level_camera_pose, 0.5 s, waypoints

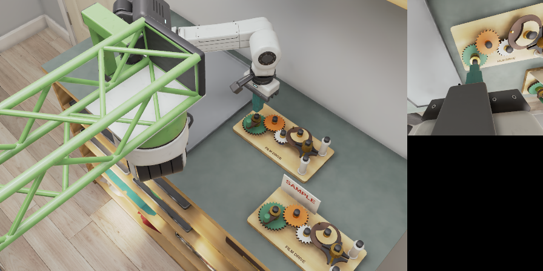R 146 984 847, 0 100 -1, 69 0 -73, 0. Base. Camera 1916, -1 80 60, 100 2 0
R536746462500600499569500427000 B500500500

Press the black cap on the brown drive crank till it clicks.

R540732454500600500569500427041
